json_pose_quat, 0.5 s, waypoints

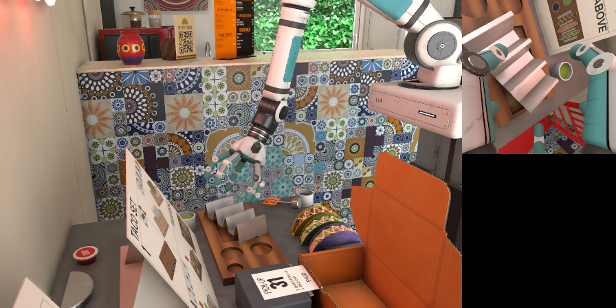R 578 -97 929, 56 23 -80, 37 -93 -1, 138, tips 0 -77 147, 73 -23 147, 45 62 147, -45 62 147, -73 -24 147. Base. Camera 819 860 1360, -23 -92 -32, -97 25 -2
{"arm": {"position": [0.578, -0.097, 0.929], "rotation": [0.066, -0.931, -0.178, -0.313], "gripper": 0.138, "thumb": [0.000, -0.077, 0.147], "index": [0.073, -0.023, 0.147], "middle": [0.045, 0.062, 0.147], "ring": [-0.045, 0.062, 0.147], "little": [-0.073, -0.024, 0.147]}, "base": [0.000, 0.000, 0.000]}

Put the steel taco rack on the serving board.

{"arm": {"position": [0.581, -0.094, 0.939], "rotation": [0.055, -0.960, -0.179, -0.207], "gripper": 0.150, "thumb": [0.000, -0.083, 0.147], "index": [0.079, -0.025, 0.147], "middle": [0.049, 0.067, 0.147], "ring": [-0.049, 0.067, 0.147], "little": [-0.079, -0.026, 0.147]}}
